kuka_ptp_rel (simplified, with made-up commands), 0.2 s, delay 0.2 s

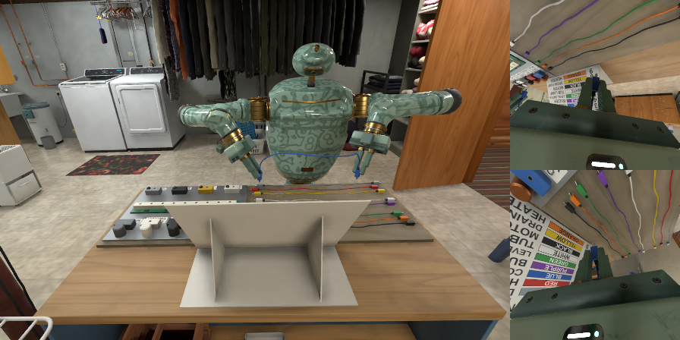R joints 107 67 -85 108 132 -78 -7, 528 -242 189, 23 53 -82, -92 38 -1, 12. L joints 117 45 -96 121 98 -70 59, 525 87 190, 43 -39 -82, 67 74 0, 12. Torso joints 229. Base. Camera 1226 -232 537, -90 -2 -43, -1 100 -3

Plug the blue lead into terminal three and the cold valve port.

R: GRIP(0.2)
L: GRIP(0.0)
